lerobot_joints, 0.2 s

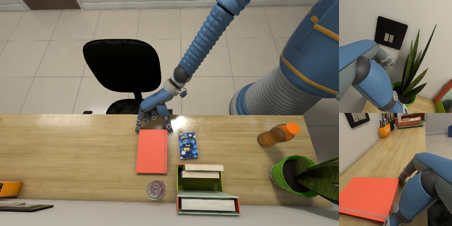R joints 104 14 1 65 -16 15 62, 980 -402 25, 46 45 -77, 70 -71 1, 101, tips 25 -11 198, 26 160 199, 11 72 101, -19 69 90. L joints 145 11 56 145 76 90 28, 533 134 351, 71 -21 -67, -36 -93 -9, 154, tips 26 17 196, 37 -167 199, 7 -168 200, -22 -169 194. Torso joints 225. Camera 1067 -156 807, -24 -30 -92, -72 69 -3
{"right_j1.pos": 103.8, "right_j2.pos": 13.6, "right_j3.pos": 0.6, "right_j4.pos": 65.2, "right_j5.pos": -16.4, "right_j6.pos": 14.8, "right_j7.pos": 62.0, "right_grip.pos": 66, "right_thumb_x.pos": 24.7, "right_thumb_y.pos": -10.5, "right_thumb_z.pos": 198.2, "right_index_x.pos": 26.0, "right_index_y.pos": 160.4, "right_index_z.pos": 199.5, "right_middle_x.pos": 11.1, "right_middle_y.pos": 72.2, "right_middle_z.pos": 100.9, "right_ring_x.pos": -18.6, "right_ring_y.pos": 68.9, "right_ring_z.pos": 89.5, "left_j1.pos": 144.9, "left_j2.pos": 11.4, "left_j3.pos": 56.2, "left_j4.pos": 144.7, "left_j5.pos": 75.7, "left_j6.pos": 89.8, "left_j7.pos": 27.6, "left_grip.pos": 100, "left_thumb_x.pos": 26.4, "left_thumb_y.pos": 17.3, "left_thumb_z.pos": 196.4, "left_index_x.pos": 37.1, "left_index_y.pos": -167.0, "left_index_z.pos": 198.5, "left_middle_x.pos": 7.0, "left_middle_y.pos": -167.6, "left_middle_z.pos": 199.6, "left_ring_x.pos": -22.1, "left_ring_y.pos": -168.6, "left_ring_z.pos": 193.6, "t1.pos": 225.3}

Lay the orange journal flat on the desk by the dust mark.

{"right_j1.pos": 103.9, "right_j2.pos": 13.6, "right_j3.pos": 0.6, "right_j4.pos": 65.3, "right_j5.pos": -16.4, "right_j6.pos": 14.8, "right_j7.pos": 62.0, "right_grip.pos": 66, "right_thumb_x.pos": 25.2, "right_thumb_y.pos": -14.0, "right_thumb_z.pos": 197.2, "right_index_x.pos": 26.5, "right_index_y.pos": 162.8, "right_index_z.pos": 198.5, "right_middle_x.pos": 11.1, "right_middle_y.pos": 72.3, "right_middle_z.pos": 100.8, "right_ring_x.pos": -18.6, "right_ring_y.pos": 69.0, "right_ring_z.pos": 89.4, "left_j1.pos": 144.9, "left_j2.pos": 11.4, "left_j3.pos": 56.2, "left_j4.pos": 144.7, "left_j5.pos": 75.7, "left_j6.pos": 89.8, "left_j7.pos": 27.6, "left_grip.pos": 100, "left_thumb_x.pos": 26.4, "left_thumb_y.pos": 17.3, "left_thumb_z.pos": 196.4, "left_index_x.pos": 37.1, "left_index_y.pos": -167.0, "left_index_z.pos": 198.5, "left_middle_x.pos": 7.0, "left_middle_y.pos": -167.6, "left_middle_z.pos": 199.6, "left_ring_x.pos": -22.1, "left_ring_y.pos": -168.6, "left_ring_z.pos": 193.6, "t1.pos": 225.3}
